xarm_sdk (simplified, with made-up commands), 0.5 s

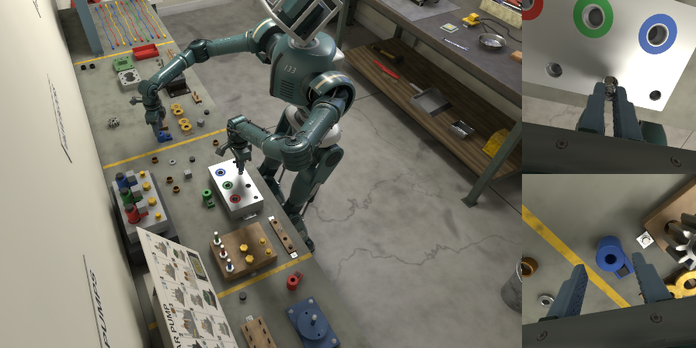R 576 -241 68, 0 0 -100, -47 -88 0, 52. L 360 135 94, 1 1 -100, 1 -100 -1, 11. Base. Camera 729 1041 1160, -30 -59 -75, -90 44 1
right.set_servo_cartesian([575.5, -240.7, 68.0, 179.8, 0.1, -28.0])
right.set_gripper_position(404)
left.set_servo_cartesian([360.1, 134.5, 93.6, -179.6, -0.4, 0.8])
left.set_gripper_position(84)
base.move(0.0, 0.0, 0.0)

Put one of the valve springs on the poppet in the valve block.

right.set_servo_cartesian([575.5, -240.6, 68.1, 179.8, 0.1, -28.0])
left.set_servo_cartesian([359.8, 133.3, 85.5, -179.8, -0.6, 0.8])
left.set_gripper_position(2)
base.move(-0.1, 0.1, 0.0)
